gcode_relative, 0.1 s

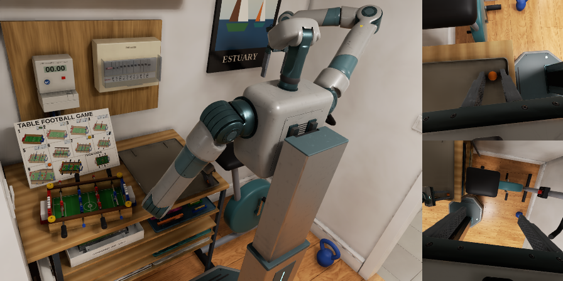R 462 -388 1376, 0 0 -100, 0 -100 0, 128. L 389 -25 861, 4 -42 -91, -100 -8 0, 36. Base. Camera -569 806 1903, 65 -54 -53, -57 -81 14

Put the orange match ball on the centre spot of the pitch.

T2 G91 G1 X-0.7 Y0.6 Z0.4 A0.0 B0.0 C0.0 S0.5
